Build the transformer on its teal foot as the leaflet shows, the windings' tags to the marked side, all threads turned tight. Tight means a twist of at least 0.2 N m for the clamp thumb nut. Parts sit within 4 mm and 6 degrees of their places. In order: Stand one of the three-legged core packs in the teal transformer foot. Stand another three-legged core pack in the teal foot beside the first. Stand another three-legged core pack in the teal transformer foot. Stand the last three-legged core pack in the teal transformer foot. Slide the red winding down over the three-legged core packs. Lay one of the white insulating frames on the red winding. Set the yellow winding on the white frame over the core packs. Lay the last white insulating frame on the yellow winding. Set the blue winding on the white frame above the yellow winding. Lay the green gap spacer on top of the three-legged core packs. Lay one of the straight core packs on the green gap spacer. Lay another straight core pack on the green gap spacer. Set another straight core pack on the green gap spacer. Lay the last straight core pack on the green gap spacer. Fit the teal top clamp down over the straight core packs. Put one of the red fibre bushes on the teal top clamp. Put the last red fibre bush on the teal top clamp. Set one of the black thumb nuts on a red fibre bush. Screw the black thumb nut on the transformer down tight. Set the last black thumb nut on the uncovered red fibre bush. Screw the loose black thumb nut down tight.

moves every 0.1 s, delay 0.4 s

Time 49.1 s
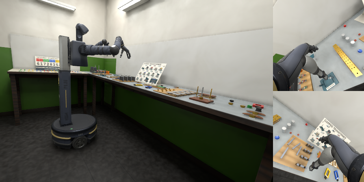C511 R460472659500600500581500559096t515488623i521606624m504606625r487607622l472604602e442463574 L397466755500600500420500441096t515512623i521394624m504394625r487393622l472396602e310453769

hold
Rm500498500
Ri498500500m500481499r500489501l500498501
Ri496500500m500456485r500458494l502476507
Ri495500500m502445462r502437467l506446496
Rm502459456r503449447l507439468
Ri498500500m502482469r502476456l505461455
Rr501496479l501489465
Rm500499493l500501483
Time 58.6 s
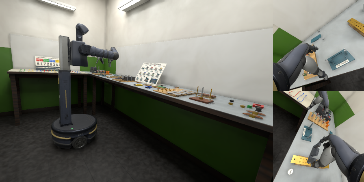C511 R395494740500600499458501591054t514499624i515593626m506545563r490543556l478541551e430470647 L349497780500600500429500430096t515512623i521394624m504394625r487393622l472396602e252464758

hold
B500500501
B503500509
B507500525
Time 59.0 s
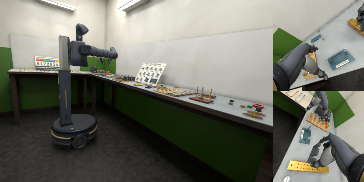C511 R394494742500600500459500591054t514499624i515592626m506545563r490543556l478541551e428470649 L349496780500600500429500430096t515512623i521394624m504394625r487393622l472396602e252464758

R499499501 B512500542
L498501502 B515501556
R498499502 L498501501500500500500 B518501565
L498500500 B519501568
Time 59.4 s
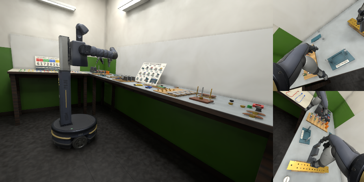C511 R393494743500600500457500590054t515499624i516593626m506545563r490543556l478541551e429470653 L347496781500600500430500429096t515512623i521394624m504394625r487393622l472396602e249464757

B519501565
B517501559
B513501547
B509500531
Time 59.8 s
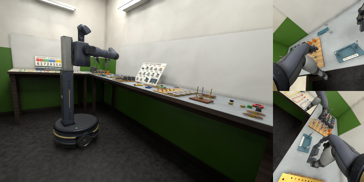C511 R378494760500600500442500582054t515499624i516593626m506545563r490543556l478541551e429470678 L326497789500600500443500418096t515512623i521394624m504394625r487393622l472396602e233464747

L501499498 B504500513
R502498497 L503499498
hold
hold
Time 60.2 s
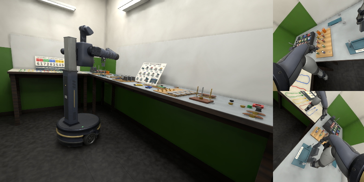C511 R361494773500600500430500571054t515499624i516593626m506545563r490543556l478541551e425470698 L306497793500600500457500410096t515512623i521394624m504394625r487393622l472396602e222464738

hold
hold
R499502500501500500500
R499507500
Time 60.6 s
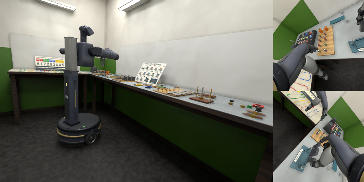C511 R361494773500600500429500571054t515499624i516593626m506545563r490543556l478541551e426470698 L305496793500600500458500409096t515512623i521394624m504394625r487393622l472396602e222464738

R499516500501499501500
R499521500501499501500
R500519500501500500500
R501512500
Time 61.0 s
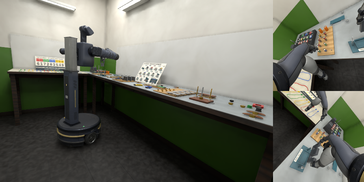C511 R360496773500600501429499571054t515499624i516593626m506545563r490543556l478541551e426471698 L305497793500600500458500409096t515512623i521394624m504394625r487393622l472396602e222464738

R500505499
hold
hold
hold
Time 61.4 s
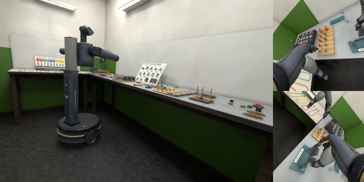C511 R360503774500600502429498570054t515499624i516593626m506545563r490543556l478541551e426476697 L305497793500600500458500409096t515512623i521394624m504394625r487393622l472396602e222464738

hold
hold
hold
hold
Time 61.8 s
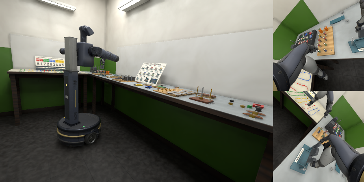C511 R360504774500600502429498570054t515499624i516593626m506545563r490543556l478541551e426477697 L305497793500600500458500409096t515512623i521394624m504394625r487393622l472396602e222464738

R501501500501501500500
R502505500
R502516499501501501500
R501526499
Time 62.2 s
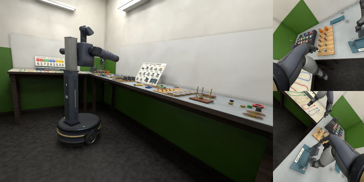C511 R360504774500600502429498570054t515499624i516593626m506545563r490543556l478541551e426477697 L305497793500600500458500409096t515512623i521394624m504394625r487393622l472396602e222464738

R500532499t502517501i499484501
R499533500
R499533500e499514497
R500530499
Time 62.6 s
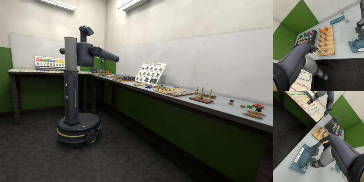C511 R361511774499600504430497571054t515499624i516593626m506545563r490543556l478541551e427481695 L305497793500600500458500409096t515512623i521394624m504394625r487393622l472396602e222464738

R501522499
R501515499
R500510500t499516501i502484501
R500508500
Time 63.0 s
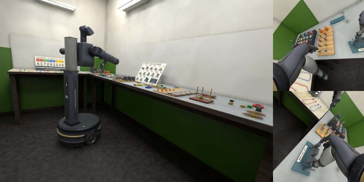C511 R360524774499600503430497571054t517500625i514593626m506545563r490543556l478541551e427488694 L305497793500600500458500409096t515512623i521394624m504394625r487393622l472396602e222464738

hold
R500500499
R500499499
hold
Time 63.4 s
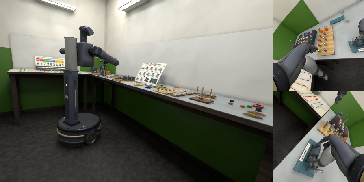C511 R360531774499600503430497571054t516499625i515593626m506545563r490543556l478541551e427491693 L305497793500600500458500409096t515512623i521394624m504394625r487393622l472396602e222464738

R500500500t500512501i500488501
Rt500504500i500496500
Rt500499500i500501500
Rt500498500i500502500
Rt500497500i500503500
hold
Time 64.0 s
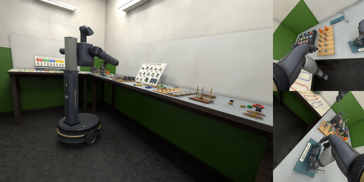C511 R360531774499600504430497571056t515499624i515594626m506545563r490543556l478541551e427491693 L305497793500600500458500409096t515512623i521394624m504394625r487393622l472396602e222464738

Rt500498500m500500501r500500501l500500501
Ri500501500m500499506r500498504
R500499500t500499500i500502500m500498507r500499504l501498505
R500493500m500499507r500498506l500499503
R500484499m500500506r500499505l501497504
R500470499r500500504l501498503
R502458498r500500502l501499503
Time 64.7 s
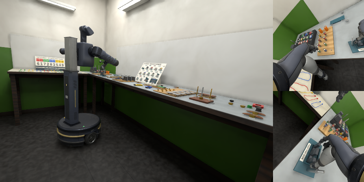C511 R360531774499600504430497571061t515495624i515598626m507543568r490541559l478541553e427491693 L305497793500600500458500409096t515512623i521394624m504394625r487393622l472396602e222464738

R508450491m500500501r500500502
R517450481t500495499i500505498
R529461469499501500500t500494499i500506498l500501501e532482479
R539476458r500500501e540488468
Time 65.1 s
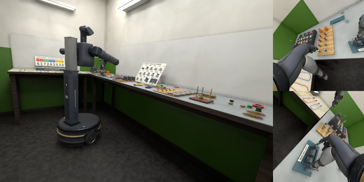C511 R361517773499600504430497571062t515494624i515599626m506543573r490541564l479538558e428486694 L305497793500600500458500409096t515512623i521394624m504394625r487393622l472396602e222464738

R544489452499501500500
R545497451499501500500
R545501451499501500500
R545501451499501500500
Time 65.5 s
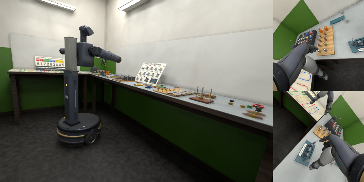C511 R372503761499600504431497572070t515489623i515605624m506543574r490540566l479539559e440478686 L305497793500600500458500409096t515512623i521394624m504394625r487393622l472396602e222464738

R546501450499501500500
R546501450499501500500
R546502450499501500500
R546501450e513493431
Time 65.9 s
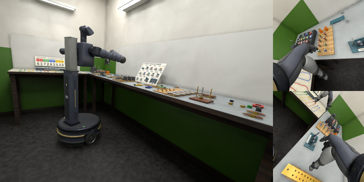C511 R391502740499600504432497573071t515488623i515605624m506543574r490540566l479539559e456480663 L305497793500600500458500409096t515512623i521394624m504394625r487393622l472396602e222464738

R545501451499501501500e508488427
R545501451
R546501451499501500500
R546500451499501500500
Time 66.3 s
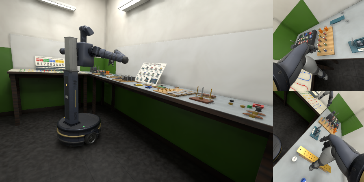C511 R412502716499600504433497574071t515488623i515605624m506543574r490540566l479539559e464480635 L305496793500600500458500409096t515512623i521394624m504394625r487393622l472396602e222464738

R546500451499501500500
R545500451499501500500
R545501451499501500500
R545501451499501500500
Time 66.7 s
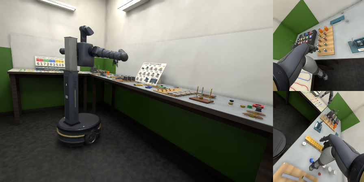C511 R429502697499600503434497575071t515488623i515605624m506543574r490540566l479539559e461473604 L305497793500600500458500409096t515512623i521394624m504394625r487393622l472396602e222464738

R545502451499501500500
R545506453499501500500
R541518457499501500500e485489483
R534530463e490495489
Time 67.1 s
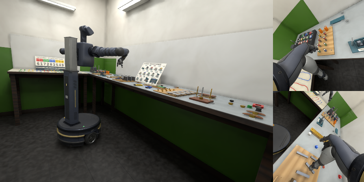C511 R451502673499600503436497577071t515488623i515605624m506543574r490540566l479539559e451461582 L305496793500600500458500409096t515512623i521394624m504394625r487393622l472396602e222464738

R523540475
R512544487
R504535496
R501522500
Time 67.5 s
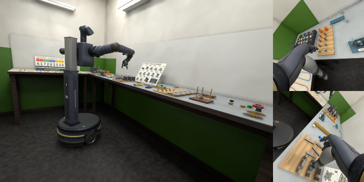C511 R465509657498600503437497577071t515488623i515605624m506543574r490540566l479539559e444455573 L305496793500600500458500409096t515512623i521394624m504394625r487393622l472396602e222464738

R500510500500501499500
hold
hold
hold
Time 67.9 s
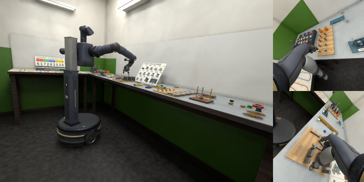C511 R468524654498600502437497577071t515488623i515605624m506543574r490540566l479539559e445456574 L305497793500600500458500409096t515512623i521394624m504394625r487393622l472396602e222464738

hold
hold
hold
R500507500
R499514500
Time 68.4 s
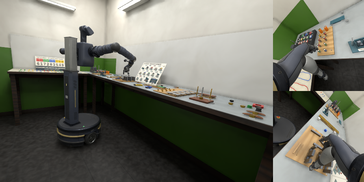C511 R468524654499600502437498578071t515488623i515605624m506543574r490540566l479539559e444456574 L305497793500600500458500409096t515512623i521394624m504394625r487393622l472396602e222464738

R499517500
R500516500
R500510500
hold
hold
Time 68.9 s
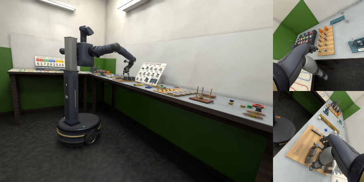C511 R468529654499600502437498578071t515488623i515605624m506543574r490540566l479539559e445456575 L305497793500600500458500409096t515512623i521394624m504394625r487393622l472396602e222464738

Rt500503501i500491502
R500500500t500504501i500490502
Ri500491501
Rt500506501i500495500
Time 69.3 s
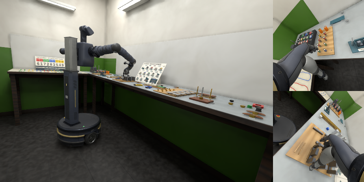C511 R468532654499600502437498578071t515488623i515605624m506543574r490540566l479539559e446457575 L305497793500600500458500409096t515512623i521394624m504394625r487393622l472396602e222464738

Rt500506500i500496500
Ri500496500
Rt499500500i500499500
Rt500505502i500494501r500500499
Rt500512502i500488501m500500497r500500497l500500498
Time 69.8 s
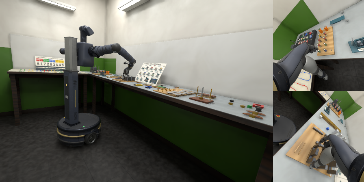C511 R468532654499600502437498578059t515495625i515594625m506543574r490540566l479539559e446457575 L305496793500600500458500409096t515512623i521394624m504394625r487393622l472396602e222464738

Rt501517502i501483501
Rm500500497r500500497l501500497
Rm500500497r500500497
Rt500515501m500500497l501501498
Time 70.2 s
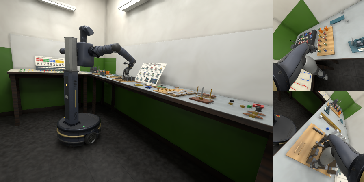C511 R468532654499600502437498578056t515496625i515592626m506543574r490540566l479539559e446457575 L305497793500600500458500409096t515512623i521394624m504394625r487393622l472396602e222464738

Rm500500497r500500497l500500498
Rm500500497l500500498
R500499500m500500497r500500497l500500498
R500495500
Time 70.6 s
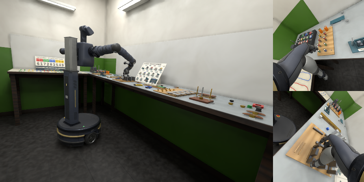C511 R468532654499600502437498578055t515498625i515592626m507543569r490540562l479539556e446457575 L305497793500600500458500409096t515512623i521394624m504394625r487393622l472396602e222464738

R499488500m500501497r500501498l500501498
R499477500
R500466500
R500451500t501515501m500501499r499501499l500501499
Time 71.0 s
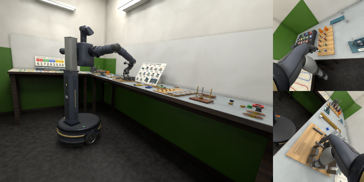C511 R468532654499600502437497578055t515497625i515591626m507543566r491540559l479540553e446457575 L305496793500600500458500409096t515512623i521394624m504394625r487393622l472396602e222464738

R498441502
R491440509499500501500
R483446519t501515502r500501499
R472461533500499500500
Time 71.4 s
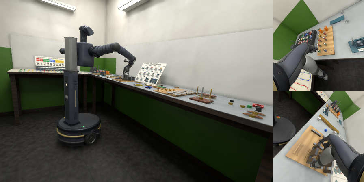C511 R468521654499600502437498578055t515498625i516591626m507544563r491541557l479541552e443454573 L305496793500600500458500409096t515512623i521394624m504394625r487393622l472396602e222464738

R463476544
R458489549500499501500
R457496551500498501500
R457499551
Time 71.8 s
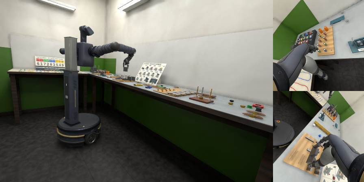C511 R461495662499600502437498578056t515497625i516591626m507545563r490542556l478542551e445456575 L305496793500600500458500409096t515512623i521394624m504394625r487393622l472396602e222464738

R457499551501499500500
R456499551501499500500e521523558
R456499551501499500500
R456498550501499500500
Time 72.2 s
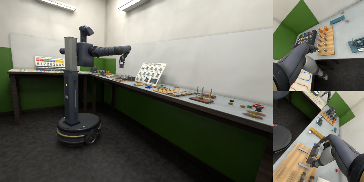C511 R446493681498600501435498576056t516497625i516591626m507545563r490542556l478542551e457467591 L305496793500600500458500409096t515512623i521394624m504394625r487393622l472396602e222464738

R456499550500498500500
R456499551
R456499551501499500500
R456499550501499500500
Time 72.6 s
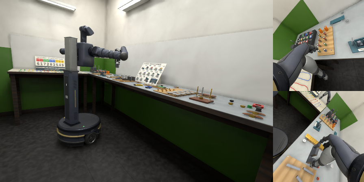C511 R427493703499600502434498575056t516497625i516591626m507545563r490542556l478542551e464475618 L305497793500600500458500409096t515512623i521394624m504394625r487393622l472396602e222465738

R457499550501498500500
R457499550e477496560
R457499551501499500500e474493555
R457499551501499500500e470492552
